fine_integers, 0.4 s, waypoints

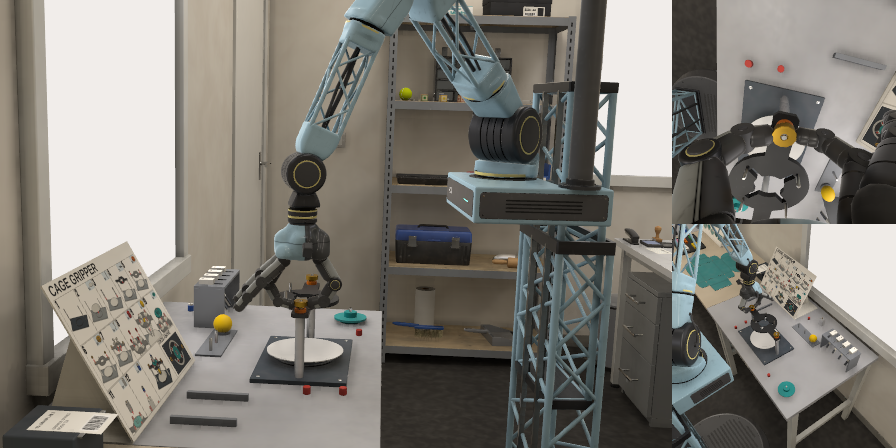R 538 324 156, 0 1 -100, 100 8 0, 22, tips 0 -24 157, 30 124 157, 0 22 159, -30 126 155. Base. Camera 515 1873 574, -3 -99 -15, -100 2 3
53812,32380,15647,-21223,-23054,-82,2210,0,-2362,15725,3034,12428,15699,0,2179,15909,-3034,12624,15510,0,0,0

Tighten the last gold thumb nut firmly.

53694,32714,15730,-29140,-11635,-157,764,0,-823,14955,3034,12432,15693,0,-229,14530,-3034,12576,15579,3,2,-1
